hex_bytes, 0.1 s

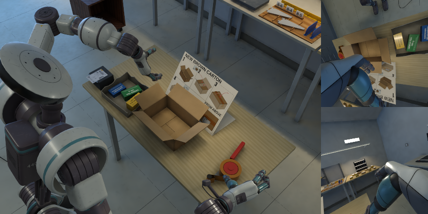R 308 1123 616, 24 55 80, 95 -29 -8, 119, tips 21 -14 152, 30 130 154, 6 130 155. L -43 1122 1281, 56 43 71, -13 -80 59, 113, tips 22 9 153, 30 -124 155, 6 -125 154. Base. Camera 1483, -1 75 66, 100 1 0

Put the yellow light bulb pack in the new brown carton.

80080080080080080000080080080080080080080080080084180E80D80D8767340B7800800800800800800800800800800800800
